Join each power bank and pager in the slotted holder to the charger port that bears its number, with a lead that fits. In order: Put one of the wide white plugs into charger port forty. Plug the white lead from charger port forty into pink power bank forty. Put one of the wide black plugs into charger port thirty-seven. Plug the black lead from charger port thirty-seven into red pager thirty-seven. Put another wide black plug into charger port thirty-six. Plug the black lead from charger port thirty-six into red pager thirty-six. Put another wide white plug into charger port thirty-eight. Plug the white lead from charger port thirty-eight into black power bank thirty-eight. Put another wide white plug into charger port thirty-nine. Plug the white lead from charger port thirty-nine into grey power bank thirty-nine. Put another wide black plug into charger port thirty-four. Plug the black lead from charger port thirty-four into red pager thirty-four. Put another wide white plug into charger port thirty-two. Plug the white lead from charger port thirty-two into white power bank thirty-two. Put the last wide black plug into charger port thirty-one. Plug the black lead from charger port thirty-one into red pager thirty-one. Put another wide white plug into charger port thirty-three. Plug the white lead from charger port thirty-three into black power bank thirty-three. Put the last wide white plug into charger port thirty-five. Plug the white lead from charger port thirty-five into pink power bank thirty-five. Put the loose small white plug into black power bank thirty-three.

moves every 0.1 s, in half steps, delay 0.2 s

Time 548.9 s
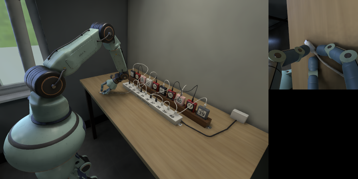C528 R443633480430571511570571489014t500485647i513507646m487507647e460515436

R497504500
R497506500i500501501
R499506501m499502501
Rm499503501
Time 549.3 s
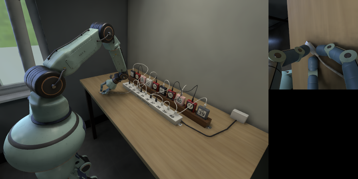C528 R442633481430571511570571489013t500485647i513506646m488506646e460515436

Ri501503502m499504501
Ri501504502
Ri501505502m499505501
R497506500
R499508499i502506502m499506502
hold
Ri502507502m499507502
Ri502508502
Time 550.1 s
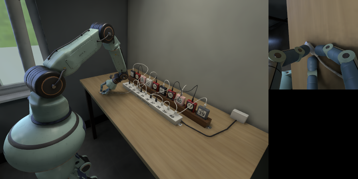C528 R442634481430571511570571489012t500485647i512504646m487505646e460515436

Rm499508502
R499508501t500506500i497503502m503503502
Ri496501501m503501501
R497510500t500506500i496500501m504500501
R497510500t500506499i495500500m505500500
R497510500t500506500i495501501m504501501
